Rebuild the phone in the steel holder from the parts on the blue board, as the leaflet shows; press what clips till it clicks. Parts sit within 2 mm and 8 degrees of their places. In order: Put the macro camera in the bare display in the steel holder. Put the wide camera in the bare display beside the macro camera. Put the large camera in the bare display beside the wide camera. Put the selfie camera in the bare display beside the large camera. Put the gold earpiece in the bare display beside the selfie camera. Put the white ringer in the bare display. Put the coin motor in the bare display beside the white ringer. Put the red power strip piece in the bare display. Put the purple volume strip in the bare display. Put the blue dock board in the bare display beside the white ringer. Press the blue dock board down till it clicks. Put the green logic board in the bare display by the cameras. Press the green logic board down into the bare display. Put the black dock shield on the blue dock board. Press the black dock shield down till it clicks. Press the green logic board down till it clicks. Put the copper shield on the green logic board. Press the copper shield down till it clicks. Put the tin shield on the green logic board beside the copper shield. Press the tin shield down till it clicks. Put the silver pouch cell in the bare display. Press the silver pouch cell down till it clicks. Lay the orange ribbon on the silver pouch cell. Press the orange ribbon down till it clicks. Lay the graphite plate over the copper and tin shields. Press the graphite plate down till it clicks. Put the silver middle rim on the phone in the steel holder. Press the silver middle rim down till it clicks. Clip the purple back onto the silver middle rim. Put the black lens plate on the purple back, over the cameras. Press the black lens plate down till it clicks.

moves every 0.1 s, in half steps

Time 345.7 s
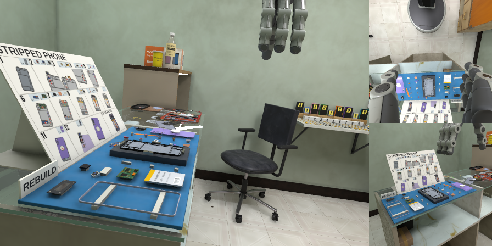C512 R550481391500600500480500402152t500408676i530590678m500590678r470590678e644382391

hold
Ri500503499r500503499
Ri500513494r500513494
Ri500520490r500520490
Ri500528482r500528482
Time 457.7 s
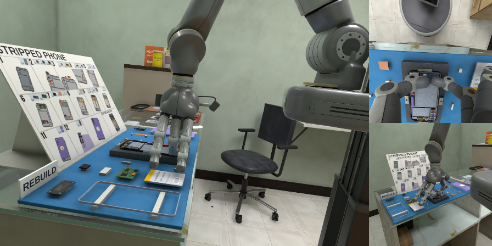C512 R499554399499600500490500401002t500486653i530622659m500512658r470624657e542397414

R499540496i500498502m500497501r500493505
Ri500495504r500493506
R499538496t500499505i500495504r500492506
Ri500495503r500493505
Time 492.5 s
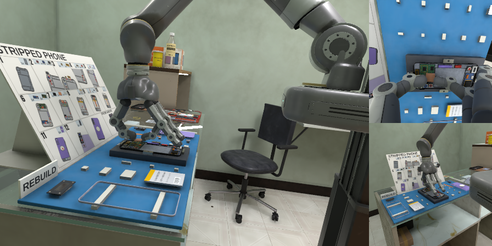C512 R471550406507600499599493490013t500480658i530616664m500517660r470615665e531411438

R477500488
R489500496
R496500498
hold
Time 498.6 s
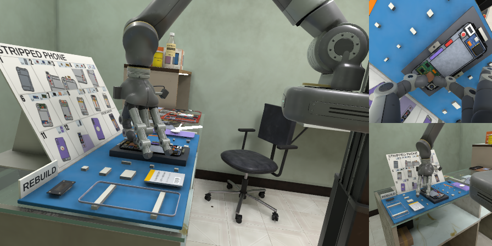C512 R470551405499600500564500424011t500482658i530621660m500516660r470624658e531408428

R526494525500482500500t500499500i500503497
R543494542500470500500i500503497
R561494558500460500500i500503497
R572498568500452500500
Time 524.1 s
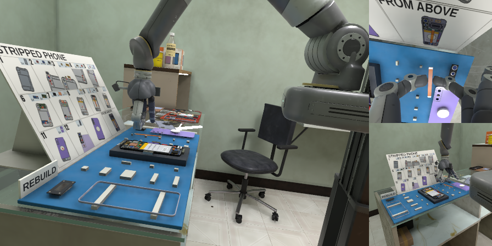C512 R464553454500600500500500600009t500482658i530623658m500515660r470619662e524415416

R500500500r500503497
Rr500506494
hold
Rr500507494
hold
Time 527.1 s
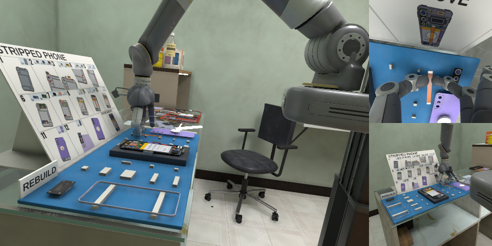C512 R464559454500600500500500600004t500485658i530621660m500512660r470621660e521418416

hold
hold
R500494500i500499501r500499502
R502488499
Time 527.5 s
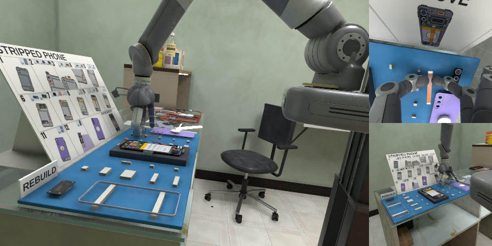C512 R464559454500600500500500600004t500485658i530622660m500512660r470619661e521418416

R502480490
R508474475500502500500
R516470448500504500500r500501499
R524472423500504500500
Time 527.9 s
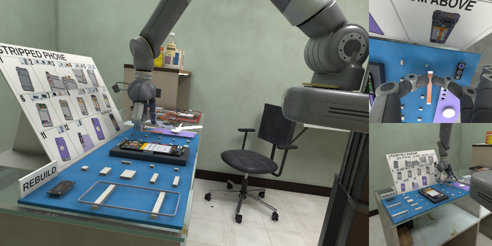C512 R466553448500600500502500600004t500485658i530621660m500512660r470618662e525413412

R529480403500506500500
R531488393499508498500r500499500
R531494393499506498500
R531498399500504500500r500499501
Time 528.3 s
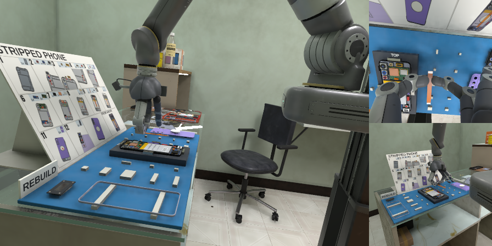C512 R472550425500600500507500600004t500485658i530621661m500512660r470618662e533406399

R525500411500504500500
R521500425499504498500
R513500447
R510500465
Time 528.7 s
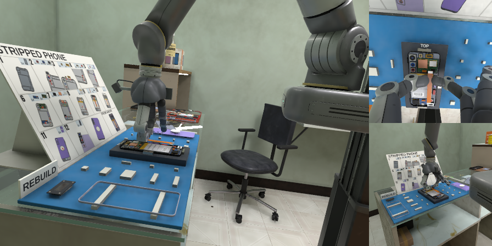C512 R477550410500600500509500600004t500485658i530621661m500512660r470618662e537404391

R506500482r500500499
R504500492
Rr500499500
R500500500
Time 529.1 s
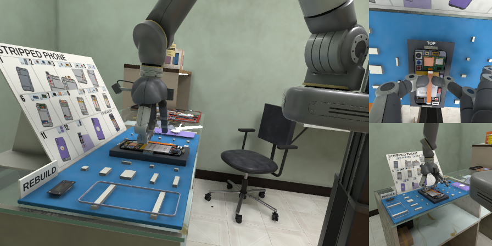C512 R478550406500600500509500600004t500485658i530621661m500512660r470618662e538404389

hold
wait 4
R500504500
R499508498
R497510500
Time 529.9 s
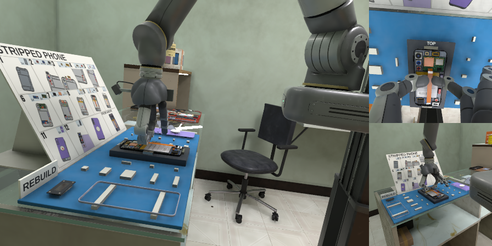C512 R478551406500600500509500600004t500485658i530621661m500512660r470617662e537404389

R498508501500502500500
R500506500
hold
hold
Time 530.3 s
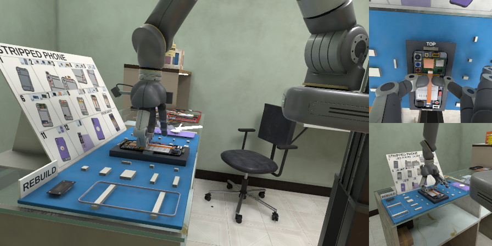C512 R478552406500600500510500600004t500485658i530621661m500512660r470617662e537405389

R500500500t500499500m500501500
Rt500497500m500503500
Rt500496500m500504500
Rt500497500i500502498m500504500r500503498
Ri500503497r500505496
Rr500506496
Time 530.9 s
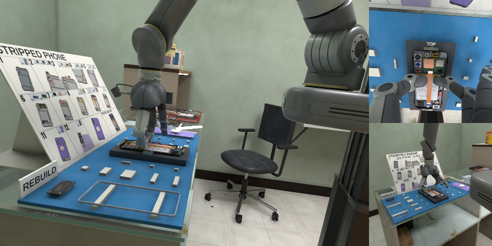C512 R478552406500600500510500600011t500481658i530621661m500516660r470620661e537405389

Ri500504496r500505496
Ri500505496
hold
hold
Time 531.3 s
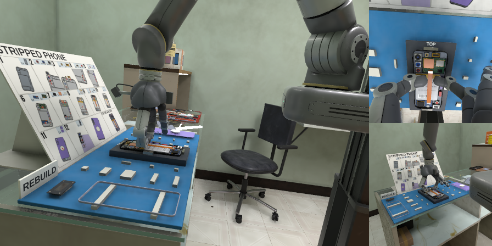C512 R478552406500600500510500600012t500481657i530623659m500516660r470624657e537405389

Rt500496500m500504500
hold
R500498500m500504500
hold
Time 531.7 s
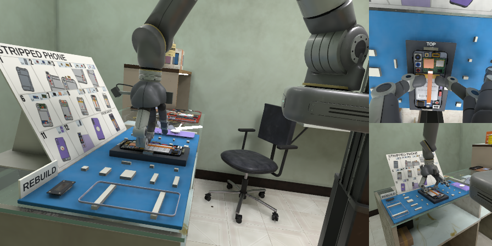C512 R478552406500600500510500600019t500478658i530625657m500520660r470624657e537405389

hold
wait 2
R500496500
R501494502500496500500
R503492500500492500500
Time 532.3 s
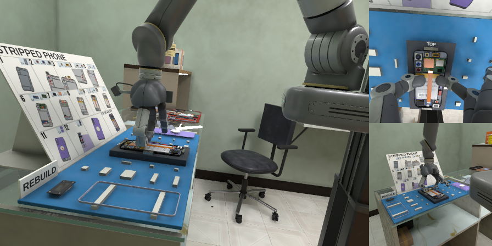C512 R478551406500600500510500600020t500477658i530625657m500521660r470624657e537405390

R504492499500476500500
R507490499500454500500
R511492501500432500500t500502500i500499501m500499500
R513496500500414500500i500497502r500497503
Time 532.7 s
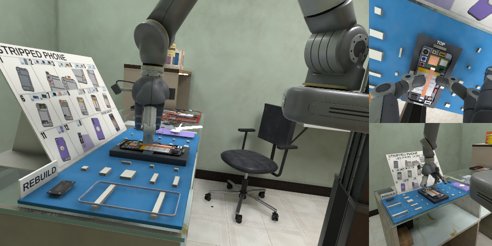C512 R479549406500600500483500599020t500477658i530625657m500521660r470624657e539402394

R514500498500404500500i500499500r500500501
R514500498500402500500i500498502r500497502
R514498498500408500500i500498502
R516500500500418500500i500496503
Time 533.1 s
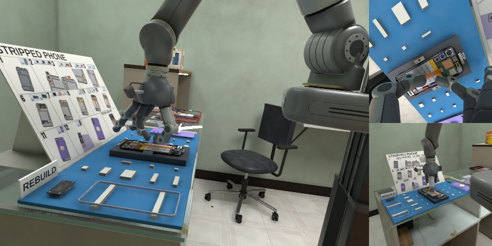C512 R482549405500600500417500555018t500479657i530623658m500520660r470619662e540400402

R514500498500430500500r500502498
R512500498500446500500t500501500i500497502m500499500r500504497
R509500498499464498500
R507500499499480498500
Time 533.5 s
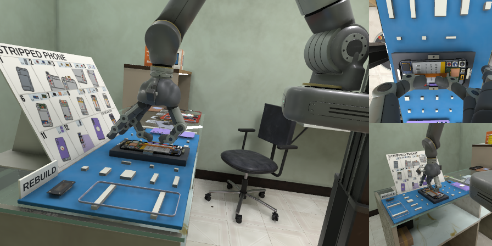C512 R485549405500600500401500515017t500480658i530618662m500519660r470619662e541398406

R503500500500490500500i500506495m500498500r500506494
Ri500505497m500499500r500504497
Ri500502499r500502498
R501500502t500499500i500503498r500504496
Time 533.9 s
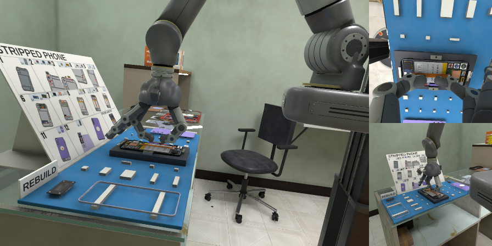C512 R485549405500600500400500510015t500480658i530623658m500518660r470622660e541398407

Rt500501500i500499500m500499500r500501499
Ri500499501r500498501
Rt500501500i500497502r500496503
Ri500502498r500502498
Rr500504497
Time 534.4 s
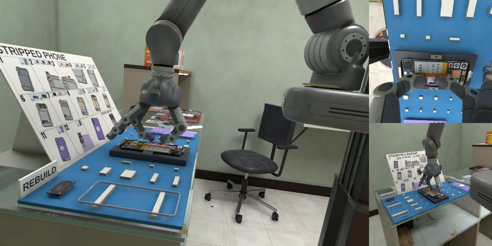C512 R485549405500600500401500510014t500480658i530621660m500517660r470621660e541398407

Ri500504497
hold
R500502500
R499506498502498499500
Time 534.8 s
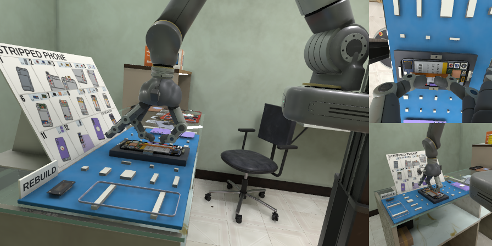C512 R485549405500600500401500510014t500480658i530625656m500517660r470625657e541398407

R499510498
R500510500500500500500
R501508502
R501510502
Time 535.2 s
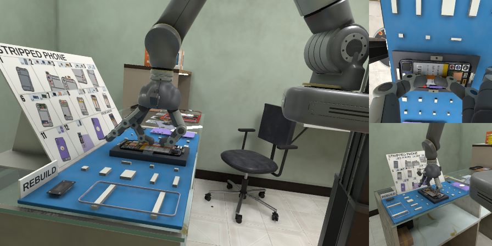C512 R485551405500600500400500510014t500480658i530625657m500517660r470625657e539400406

R500512500
R499514498
R500518500
R500522500m500501502
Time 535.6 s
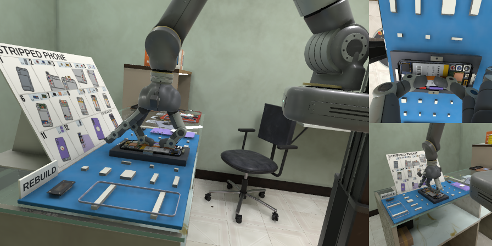C512 R485553405500600500400500510012t500481656i530625657m500517658r470625657e538400406

R500522500t500498502
R500522500t500499502i500498502m500501502r500498502
Ri500497502r500497503
R502522499i500497503m500501502
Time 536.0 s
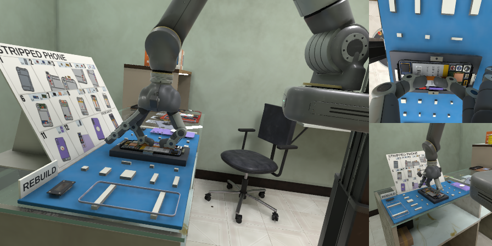C512 R485553405500600500400500510013t500480655i530623658m500517657r470624658e538401406

hold
Ri500496503
Ri500498502r500499501
R500516500
R502508499t500498503i500503498m500502503r500501499
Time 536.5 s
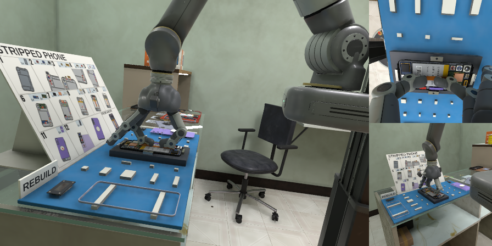C512 R485553405500600500400500510013t500481655i530620661m500517657r470622660e538401406

R502500499t500497503i500504497m500503503r500503497
R502492499i500504496
R500488497500498500500t500488503m500512502r500504496
R495486494500494500500t500482503i500502498m500517501r500505496
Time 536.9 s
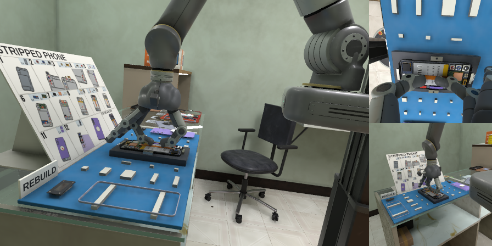C512 R485551404500600500400500509020t500477658i530624658m500521660r470621660e540400406

R485486479500480500500t500485502
R473486458500460500500m500509500
R462488435500442500500t500496500m500503500r500501499
R448492419500428500500t500499499
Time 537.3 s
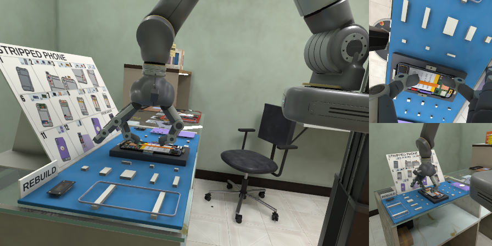C512 R480548396500600500402500480048t500463659i530625657m500535660r470625656e539400405

R443498410500420500500
R442502408500416500500
R443502407500416500500
R443502407498418501500
